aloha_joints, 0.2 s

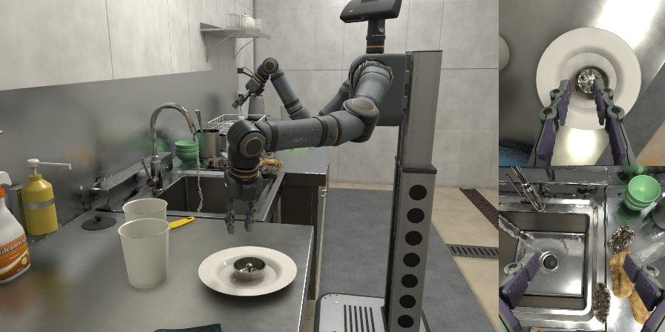R joints 35 0 115 2 -108 0, 608 -208 1120, 67 4 -75, 3 -100 -2, 106. L joints 17 71 48 82 -93 -98, 396 664 940, 14 -26 -96, -86 -50 1, 31. Torso joints 728. Camera 187 1536 1320, 20 -95 -26, -98 -20 -1
[0.294, 1.239, 0.844, 1.425, -1.629, -1.714, 0.29, 0.616, 0.003, 2.001, 0.041, -1.885, 0.005, 1.00, 0.728]

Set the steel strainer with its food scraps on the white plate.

[0.345, 1.227, 0.833, 1.386, -1.659, -1.712, 0.29, 0.616, 0.002, 2.002, 0.041, -1.886, 0.005, 1.00, 0.728]
